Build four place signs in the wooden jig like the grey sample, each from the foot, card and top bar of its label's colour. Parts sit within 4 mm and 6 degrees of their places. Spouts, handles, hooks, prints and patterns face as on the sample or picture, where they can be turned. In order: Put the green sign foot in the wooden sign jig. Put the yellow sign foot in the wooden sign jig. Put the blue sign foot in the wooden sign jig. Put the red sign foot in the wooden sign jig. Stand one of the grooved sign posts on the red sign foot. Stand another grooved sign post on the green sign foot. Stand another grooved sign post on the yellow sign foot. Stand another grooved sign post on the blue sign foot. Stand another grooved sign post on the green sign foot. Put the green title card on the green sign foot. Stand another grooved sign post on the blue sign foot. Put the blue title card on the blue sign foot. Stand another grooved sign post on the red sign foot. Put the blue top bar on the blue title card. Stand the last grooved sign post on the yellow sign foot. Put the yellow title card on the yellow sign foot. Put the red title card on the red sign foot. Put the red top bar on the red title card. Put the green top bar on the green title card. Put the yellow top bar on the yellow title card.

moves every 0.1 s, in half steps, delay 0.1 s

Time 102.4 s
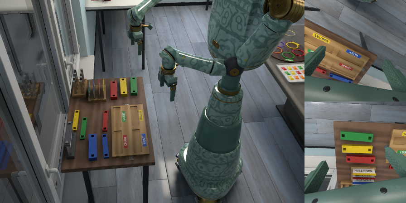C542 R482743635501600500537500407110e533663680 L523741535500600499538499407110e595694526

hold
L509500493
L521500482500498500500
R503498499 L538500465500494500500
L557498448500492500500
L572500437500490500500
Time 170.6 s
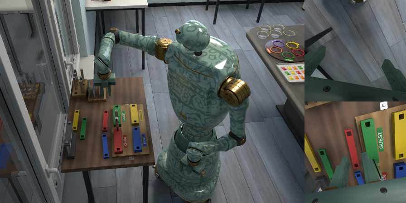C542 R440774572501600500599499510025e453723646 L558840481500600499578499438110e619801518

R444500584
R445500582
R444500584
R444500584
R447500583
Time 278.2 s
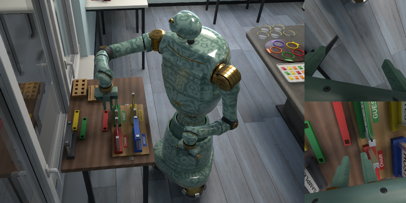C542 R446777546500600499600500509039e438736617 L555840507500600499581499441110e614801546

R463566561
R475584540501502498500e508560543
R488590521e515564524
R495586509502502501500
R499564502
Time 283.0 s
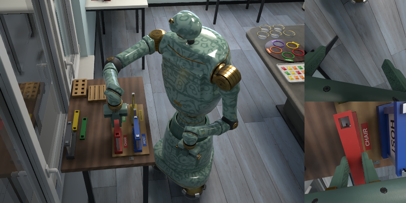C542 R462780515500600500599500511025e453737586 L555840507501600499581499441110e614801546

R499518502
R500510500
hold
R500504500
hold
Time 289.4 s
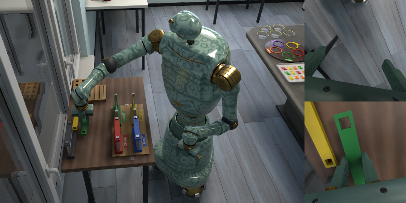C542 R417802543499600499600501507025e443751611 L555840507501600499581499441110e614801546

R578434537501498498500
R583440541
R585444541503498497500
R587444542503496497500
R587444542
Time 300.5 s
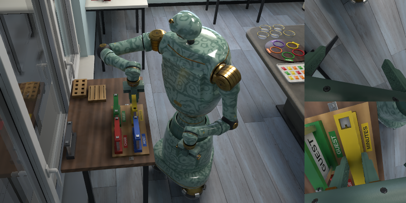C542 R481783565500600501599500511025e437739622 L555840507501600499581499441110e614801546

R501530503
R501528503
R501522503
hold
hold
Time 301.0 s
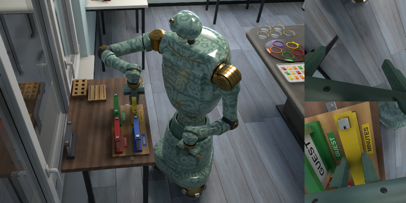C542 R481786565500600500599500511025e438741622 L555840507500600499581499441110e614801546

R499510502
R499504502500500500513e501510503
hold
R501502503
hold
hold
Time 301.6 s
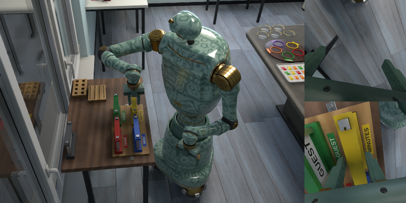C542 R481787565500600501599500511038e438742622 L555840507501600499581499441110e614801546

hold
R500484500
R500468500
R502448501
R503428503
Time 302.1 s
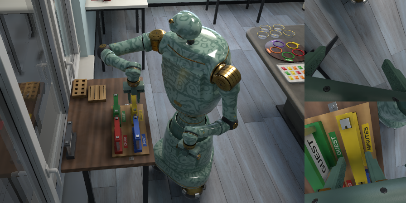C542 R481780565500600500599500511038e437736621 L555840507501600499581499441110e614801546

R509416512
R517416523501500498522e497432501
R530432536e500444506
R535452544e504452508
R533470539
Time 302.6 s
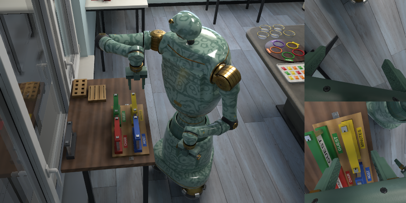C542 R487761572500600500599500510060e436719623 L555840507501600499581499441110e614801546

R522484527
R512494515
hold
hold
hold
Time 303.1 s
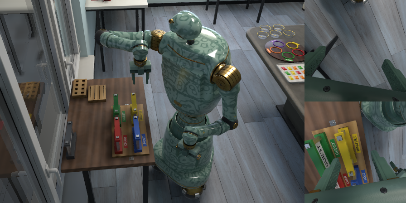C542 R490759576501600501599499510060e436716624 L555840507501600499581499441110e614801546

hold
hold
hold
hold
hold
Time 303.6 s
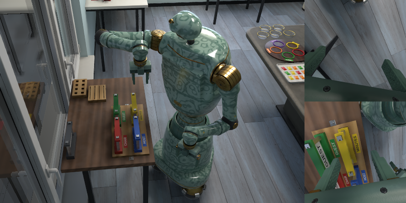C542 R490759576501600501599499510060e436716624 L555840507501600499581499441110e614801546

hold
hold
hold
hold
hold
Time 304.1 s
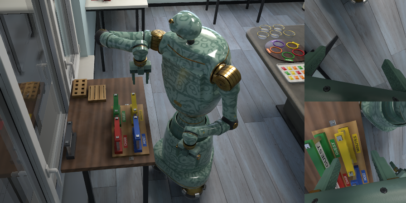C542 R490759576501600501599499510060e436716624 L555840507501600499581499441110e614801546

done
